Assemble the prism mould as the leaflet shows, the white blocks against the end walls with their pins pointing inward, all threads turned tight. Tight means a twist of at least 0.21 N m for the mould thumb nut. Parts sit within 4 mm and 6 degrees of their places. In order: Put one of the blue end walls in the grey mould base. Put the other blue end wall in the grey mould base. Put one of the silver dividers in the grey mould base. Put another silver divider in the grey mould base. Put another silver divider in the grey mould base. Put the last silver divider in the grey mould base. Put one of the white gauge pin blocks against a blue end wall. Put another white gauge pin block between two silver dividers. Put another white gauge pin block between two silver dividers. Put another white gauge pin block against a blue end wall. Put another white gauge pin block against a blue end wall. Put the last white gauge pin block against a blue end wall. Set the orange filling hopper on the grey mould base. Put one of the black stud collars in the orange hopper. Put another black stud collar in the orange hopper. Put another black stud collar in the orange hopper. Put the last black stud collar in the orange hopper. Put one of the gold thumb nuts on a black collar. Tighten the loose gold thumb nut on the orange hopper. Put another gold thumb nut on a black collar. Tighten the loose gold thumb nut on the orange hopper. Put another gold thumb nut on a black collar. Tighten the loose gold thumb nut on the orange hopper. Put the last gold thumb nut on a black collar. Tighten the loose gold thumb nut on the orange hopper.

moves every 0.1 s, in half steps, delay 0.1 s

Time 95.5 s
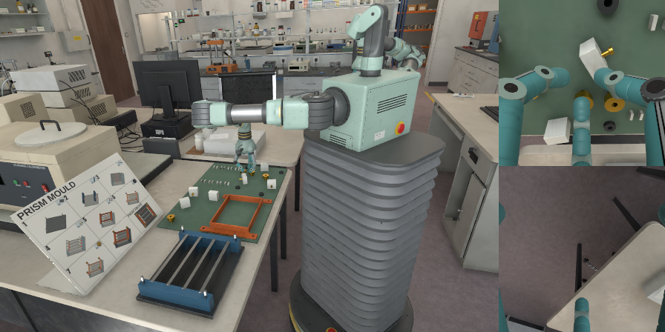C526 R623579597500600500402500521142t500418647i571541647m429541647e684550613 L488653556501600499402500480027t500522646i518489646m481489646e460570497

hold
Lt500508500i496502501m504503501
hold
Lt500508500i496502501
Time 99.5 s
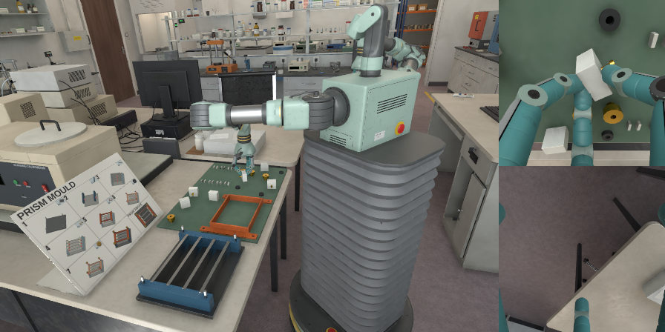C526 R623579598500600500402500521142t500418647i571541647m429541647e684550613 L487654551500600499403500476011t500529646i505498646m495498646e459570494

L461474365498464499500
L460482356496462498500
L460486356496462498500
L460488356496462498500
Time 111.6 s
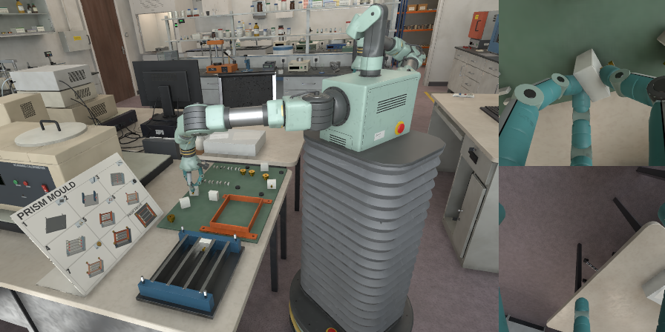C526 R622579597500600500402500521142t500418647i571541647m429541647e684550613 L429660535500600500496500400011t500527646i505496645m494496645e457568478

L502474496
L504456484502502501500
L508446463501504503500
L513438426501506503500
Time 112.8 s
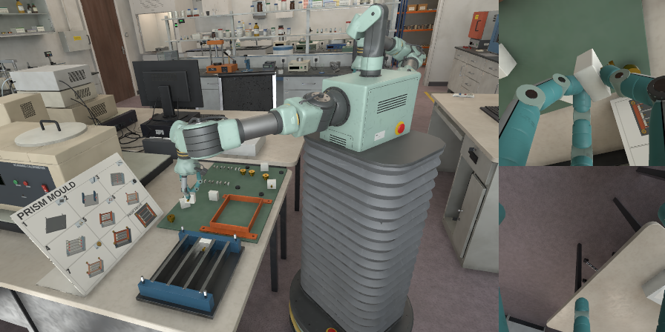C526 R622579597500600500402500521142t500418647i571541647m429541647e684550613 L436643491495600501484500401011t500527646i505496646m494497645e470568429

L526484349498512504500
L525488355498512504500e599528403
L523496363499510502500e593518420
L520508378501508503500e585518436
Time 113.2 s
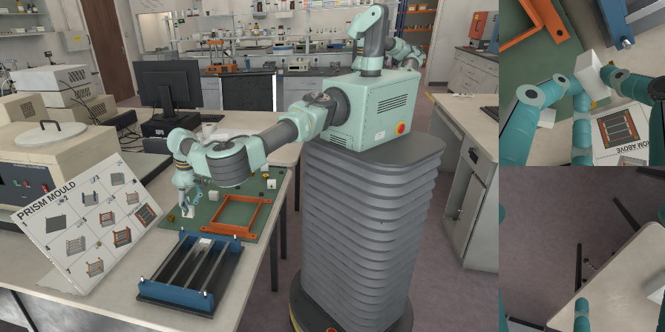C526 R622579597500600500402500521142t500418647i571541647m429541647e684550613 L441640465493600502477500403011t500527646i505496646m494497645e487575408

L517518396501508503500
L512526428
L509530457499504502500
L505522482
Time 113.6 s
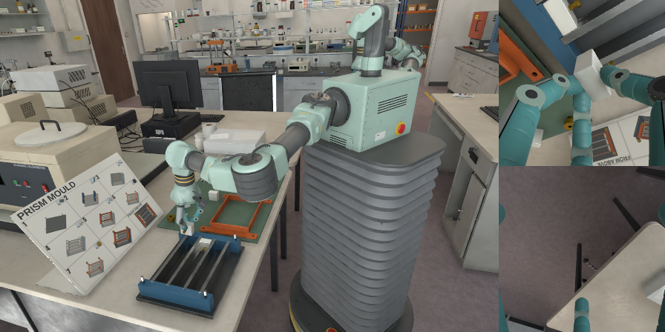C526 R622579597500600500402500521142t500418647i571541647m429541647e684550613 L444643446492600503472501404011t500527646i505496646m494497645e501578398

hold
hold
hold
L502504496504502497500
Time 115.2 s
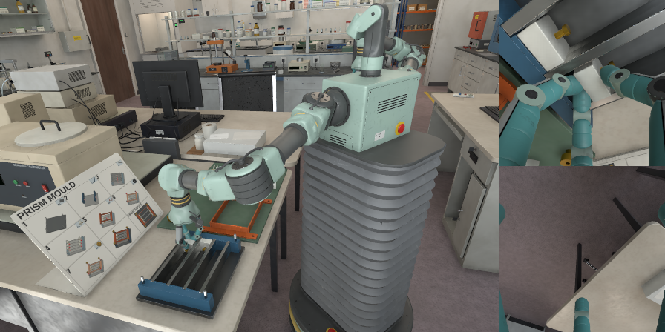C526 R622579597500600500402500521142t500418647i571541647m429541647e684550613 L443658443503600504469505405011t500527646i505496646m494497645e497581401

hold
hold
Lt500504499i503499500m498499501
Lt500508499i503499501
hold
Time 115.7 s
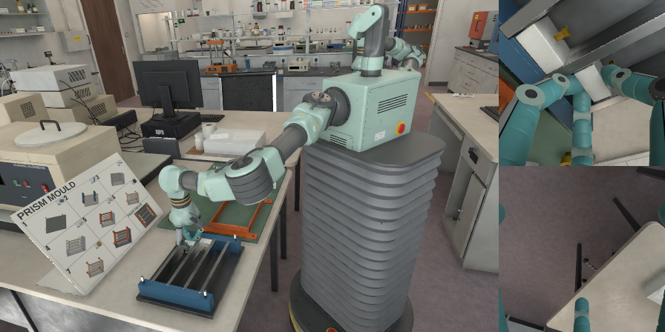C526 R622579597500600500402500521142t500418647i571541647m429541647e684550613 L443659443503600504469505405013t500530646i506496646m494496646e497581401

Lt500509499i502499501m498499501
Lt500504501
Lt500500501m498499501
Lm496498502
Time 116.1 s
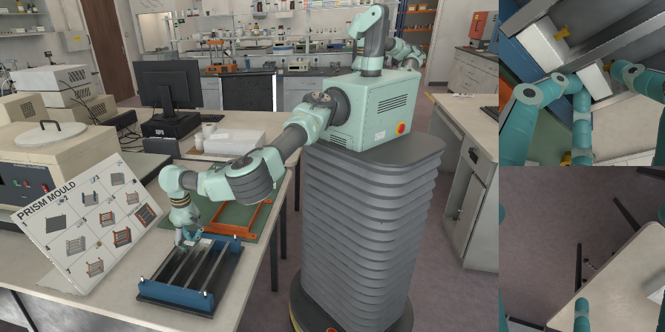C526 R622579597500600500402500521142t500418647i571541647m429541647e684550613 L443659443503600504469505405020t500538646i507496646m493496646e497581401

Li502499501m494497503
Lt500499500i504498501m493496503
Li505498502m492495503
Li507497502m492495503
Li508497503
Li510497504m492497503
L502500501503500499500i509498504m492498503
L502492501517496497500m491500503
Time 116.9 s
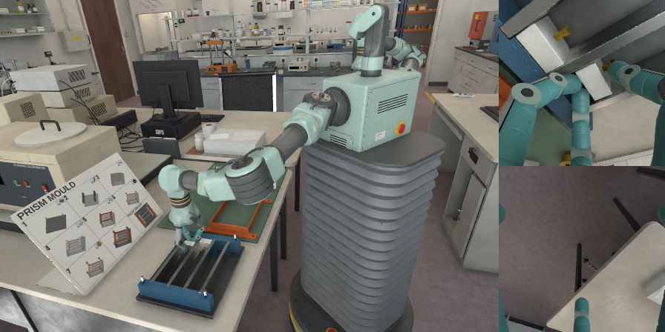C526 R622579597500600500402500521142t500418647i571541647m429541647e684550613 L443658443503600504469505405021t500536646i508495646m492494647e497581401

L501486498534494495500i509499503m491501503
L501480494548494489500i509499503m492502502
L500478491556498486500i505499502m496502501
L503480504548500486500i500500501m501501499
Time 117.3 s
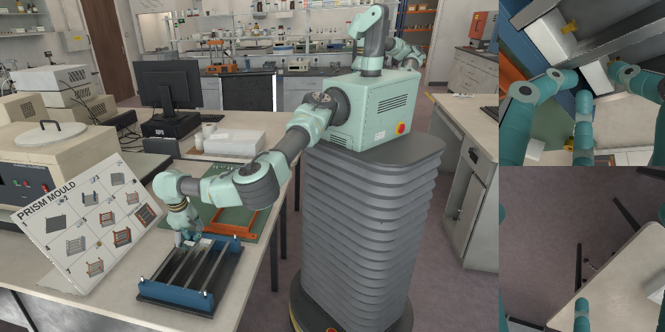C526 R622579597500600500402500521142t500418647i571541647m429541647e684550613 L443656443507597524473525407026t500536646i513495648m487496648e500584399

L505486516534500491500i495500498m505500498e507528504
L509492527518500496500m506499498e502524505
L510498525i495501498e504514502
L510500521t500499500e502506501
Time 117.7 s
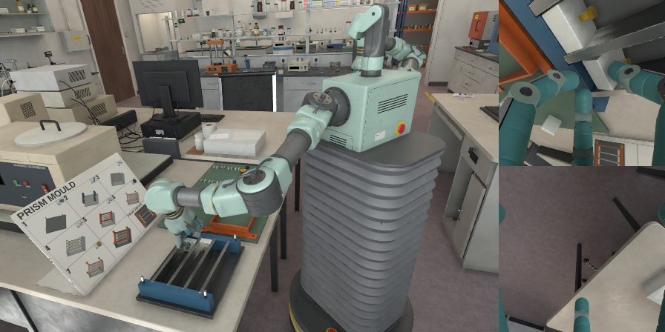C526 R622579597500600500402500521142t500418647i571541647m429541647e684550613 L444654447512590543475544414023t500536646i510494647m490496647e502589399

L507500513
L503498499t500498501
L499496488t500496500
L498496486t500495500
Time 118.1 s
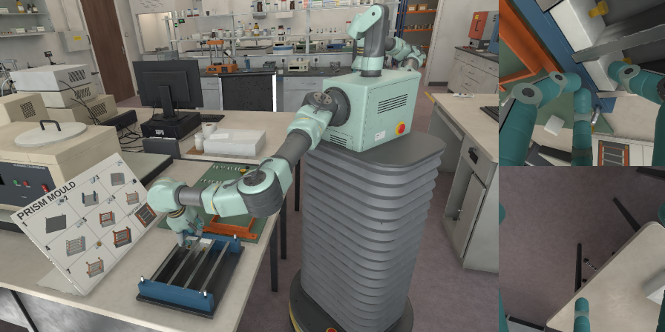C526 R622579597500600500402500521142t500418647i571541647m429541647e684550613 L445655448512590543474544414021t500535647i509495647m491495647e503589399

hold
Lt500501500
Lt500503500
Lt500504500
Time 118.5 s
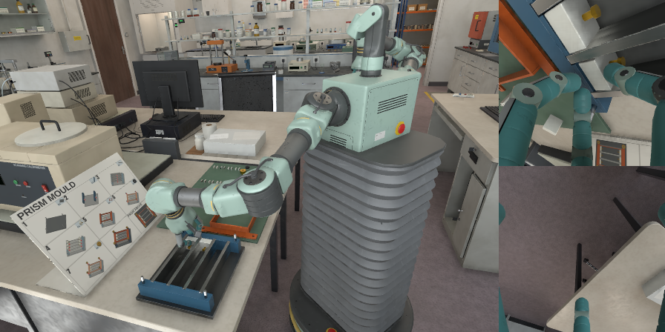C526 R622579597500600500402500521142t500418647i571541647m429541647e684550613 L444654447512590543474545414019t500532647i508495647m491495647e503589399

Lt500502500
hold
hold
L504498502
hold
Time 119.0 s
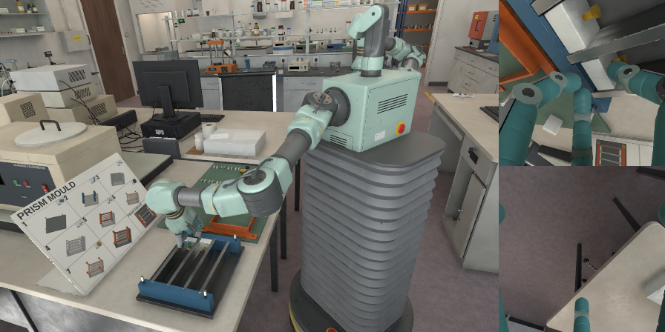C526 R622579597500600500402500521142t500418647i571541647m429541647e684550613 L444654447512590543475545414021t500535647i508495647m491495647e503589399

L505498507
L504498509
L503496499
L497494487
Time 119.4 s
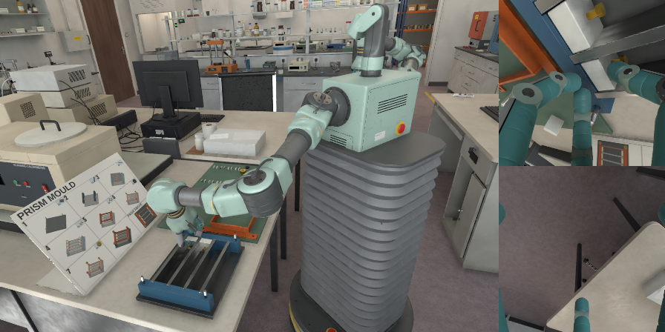C526 R622579597500600500402500521142t500418647i571541647m429541647e684550613 L445655448512590543475544414021t500535647i508495647m491495647e503589399

L497494483
hold
hold
hold
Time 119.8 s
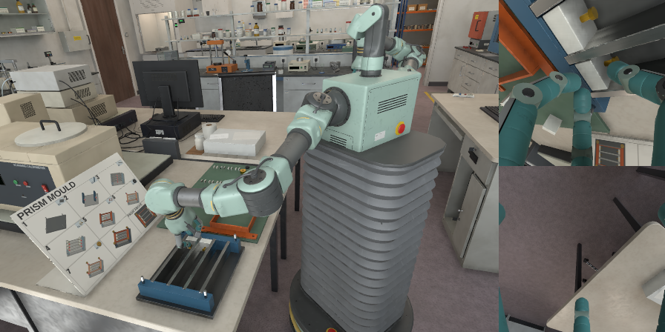C526 R622579597500600500402500521142t500418647i571541647m429541647e684550613 L444654446512590543474545414021t500535647i508495647m491495647e503588399

hold
L500476504498506499500
L499454511497514501500
L492438534494536504500e451456520
L485440555490560506500e425446540
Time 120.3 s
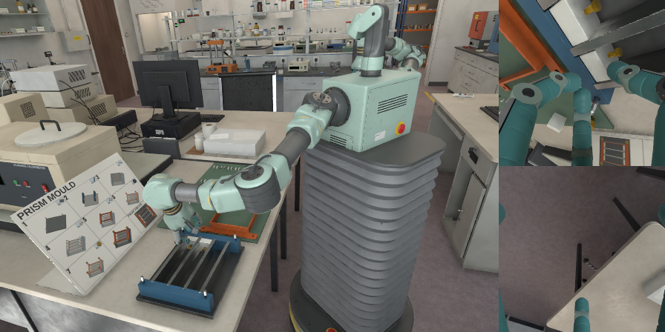C526 R622579597500600500402500521142t500418647i571541647m429541647e684550613 L444650447514590541470544415021t500535647i508495647m491495647e501586399

L479456577486584509500e399438565
L474476586486596511500e392444584
L474496590486600513500
L476504591489600517500
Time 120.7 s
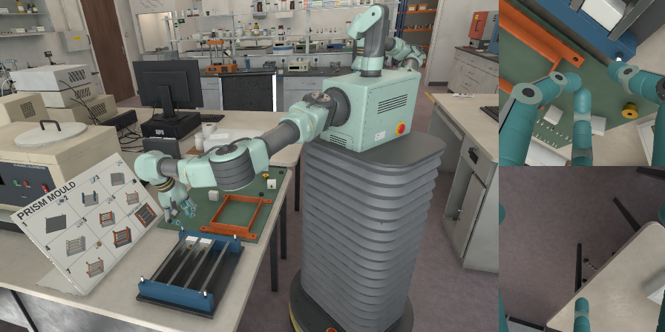C526 R622579597500600500402500521142t500418647i571541647m429541647e684550613 L440644459526594524431535437021t500535647i508495647m491495647e487576408

L476508591493602519500
L478510590494602520500
L478510590497602519500
L478512590501600521500
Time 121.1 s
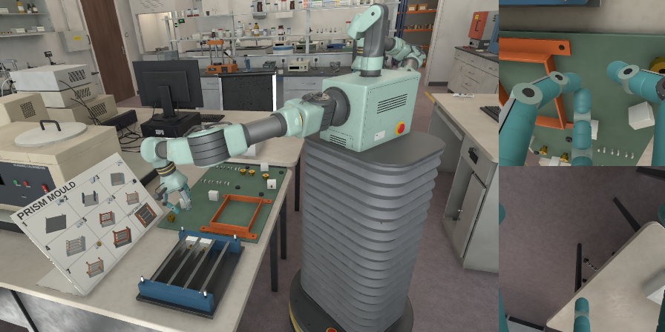C526 R622579597500600500402500521142t500418647i571541647m429541647e684550613 L435646475524597503404524489021t500535647i508495647m491495647e472569425

L478512587505600521500
L479512586508600520500
L479510584509598518500e471490566
L479512579511592514500e474490563
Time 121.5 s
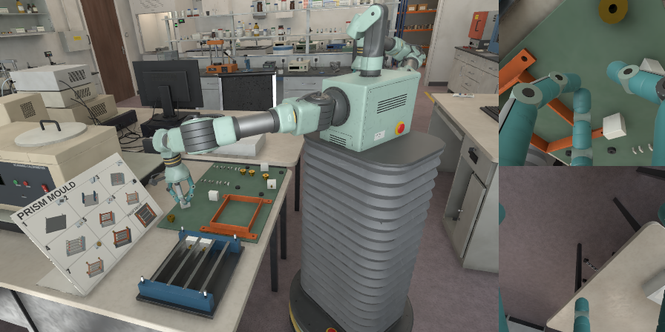C526 R622579597500600500402500521142t500418647i571541647m429541647e684550613 L430648490511599494413513547021t500535647i508495647m491495647e465567438

L481512571511584513500e479492554
L484512562512574511500e486498545
L487510547510556507500e490500533
L493510532507538504500e491502527
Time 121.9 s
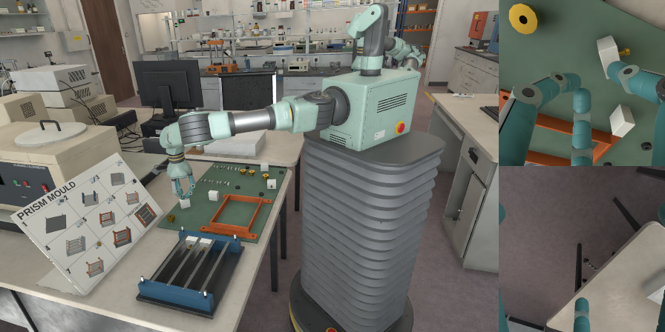C526 R622579597500600500402500521142t500418647i571541647m429541647e684550613 L426651503502600497446503584021t500535647i508495647m491495647e461565448

L496506516504520502500e496502516
Le498502508
L502498501502502501500
L503496499
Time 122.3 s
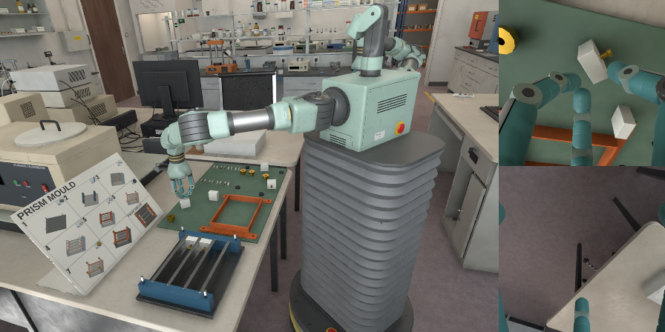C526 R622579597500600500402500521142t500418647i571541647m429541647e684550613 L425653506500600499457501590021t500535647i508495647m491495647e460566451

hold
hold
hold
L502512496
L503528495
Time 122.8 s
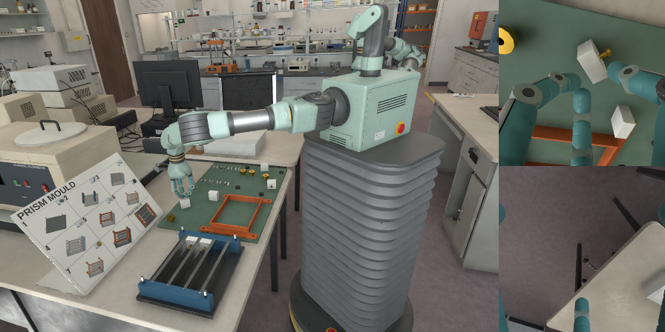C526 R622579597500600500402500521142t500418647i571541647m429541647e684550613 L425653506500600500457500590021t500535647i508495647m491495647e460566451

L503536495
L503532499
L503520499
hold
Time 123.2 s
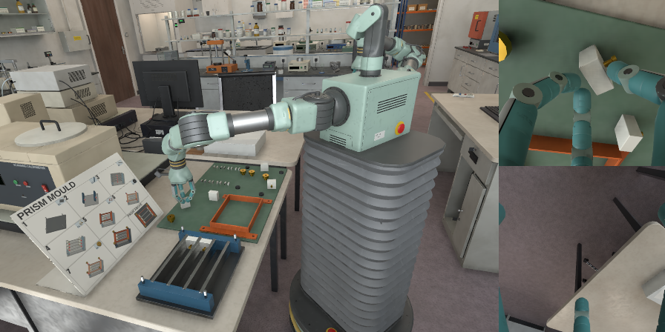C526 R622579597500600500402500521142t500418647i571541647m429541647e684550613 L426659505500600500457500590021t500535647i508495647m491495647e460568452

hold
hold
Lt500496500i496502500m504502500
Lt500495500i495503500
Lt500495500m505502500
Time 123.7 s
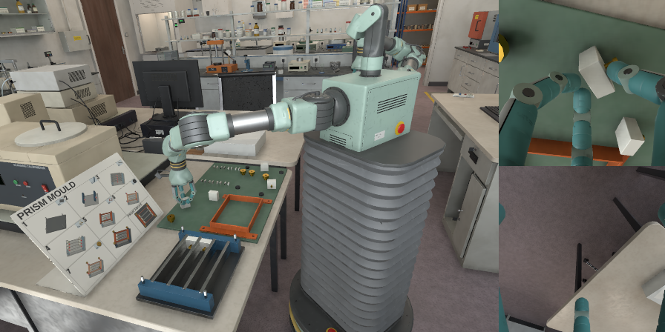C526 R622579597500600500402500521142t500418647i571541647m429541647e684550613 L426659505500600500457500590019t500535647i508496647m492496647e460568453

Lt500495500
Lt500497499i494503497m505502497
Lt500492497i487507492m512506492
Lt500486495i481511486m518510487
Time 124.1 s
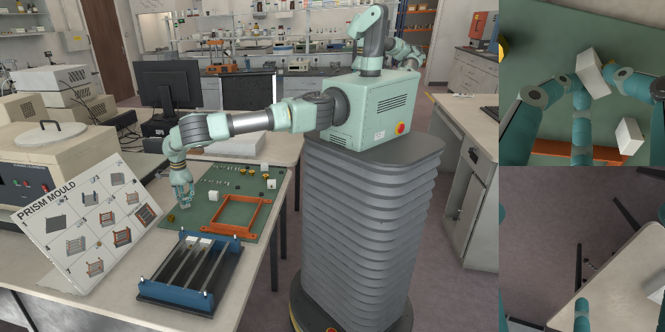C526 R622579597500600500402500521142t500418647i571541647m429541647e684550613 L426659505500600500457500590014t500530647i506497648m493497648e460568453

Lt500485494i479511484m520511485
L501494498t500485495i479511485
L501486498m520510486
L501472498
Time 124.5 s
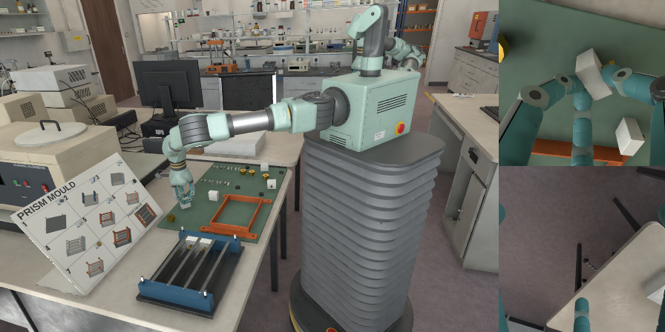C526 R622579597500600500402500521142t500418647i571541647m429541647e684550613 L426660505500600500457500590011t500529646i505498647m494498646e460568452

L502450492499502502500
L504432479499506502500
L506416445499512502500
L509414408499518502500
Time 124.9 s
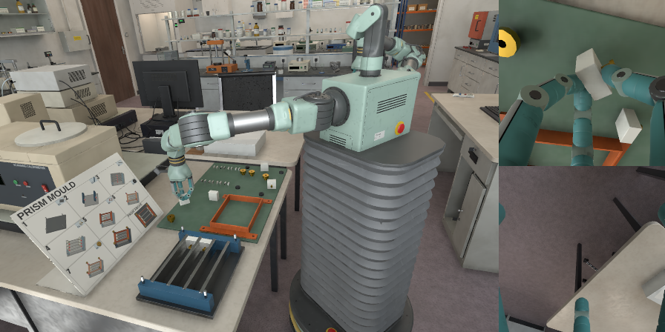C526 R622579597500600500402500521142t500418647i571541647m429541647e684550613 L426653504500600500458500591011t500529646i505498647m494498646e461566449

L510428375499524502500
L510450357498530504500
L512472349498532504500
L511486346498532504500e577544393
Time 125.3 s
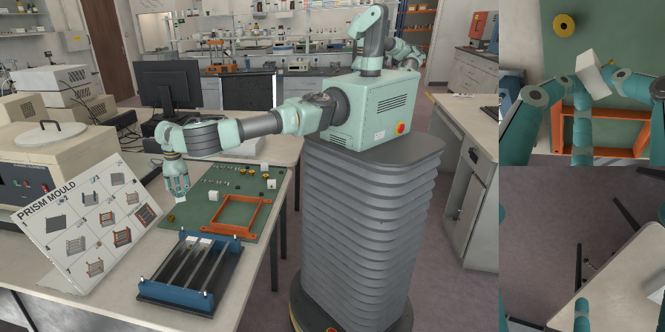C526 R622579597500600500402500521142t500418647i571541647m429541647e684550613 L427640485498600500471500596011t500529646i505498647m494498646e469568430

L511492346498532504500
L511494346498532504500
L513494347498532504500
L514492345500532504500e579508430
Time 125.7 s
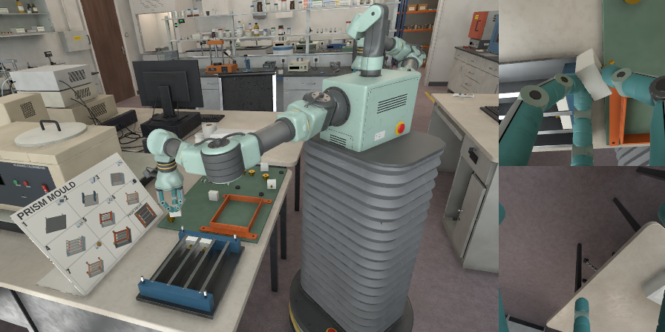C526 R622579597500600500402500521142t500418647i571541647m429541647e684550613 L428639458496600500490500599011t500529646i505498647m494498646e483574411

L513492347500532504500e577504438
L512494349500532504500e572500447
L511500355500530504500e562496458
L510506363498528504500e552500468
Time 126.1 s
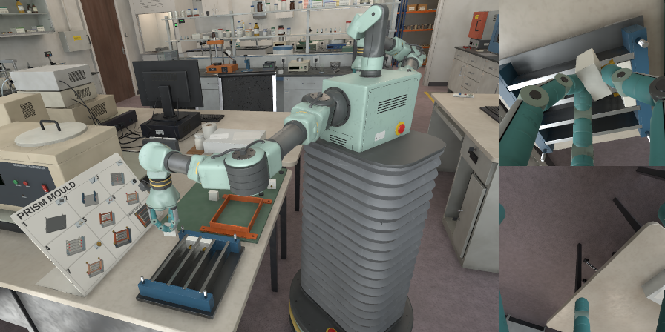C526 R622579597500600500402500521142t500418647i571541647m429541647e684550613 L431638432494600501509499600011t500529646i505498647m494498646e497575400

L508518378498526504500
L508528396498522504500
L508534428499516502500
L506532458
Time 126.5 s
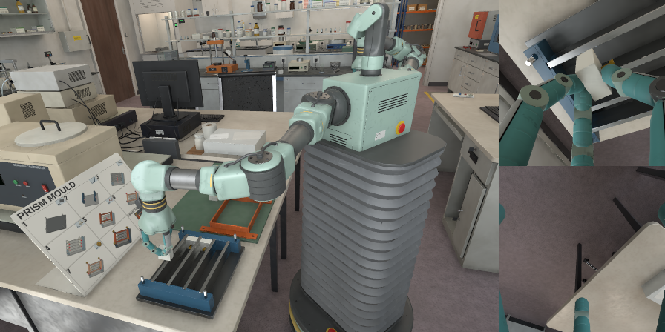C526 R622579597500600500402500521142t500418647i571541647m429541647e684550613 L432641409492600502525500597011t500529646i505498647m494498646e505576395

L502522483
hold
L503500499
hold
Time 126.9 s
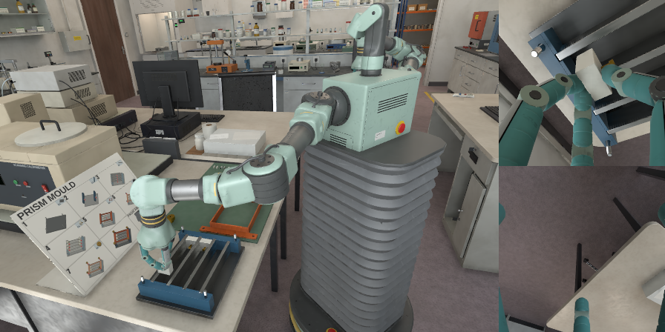C526 R622579597500600500402500521142t500418647i571541647m429541647e684550613 L432646404492600502528500596011t500529646i505498647m494498646e506577395

hold
L500504500499502502500
L500510500
L503512499
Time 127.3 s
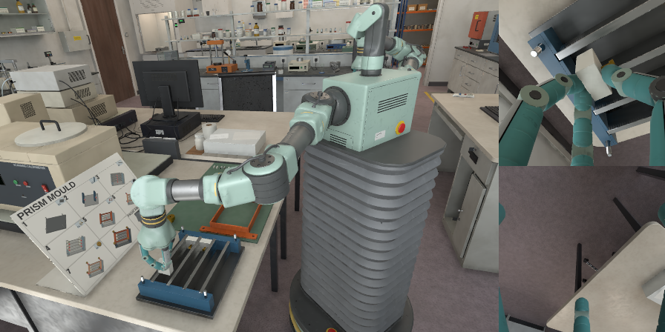C526 R622579597500600500402500521142t500418647i571541647m429541647e684550613 L432646404492600502528500596011t500529646i505498647m494498646e506577395

L507510499
L505508498499500497500
L502510501499500493500
L496520503497500487500
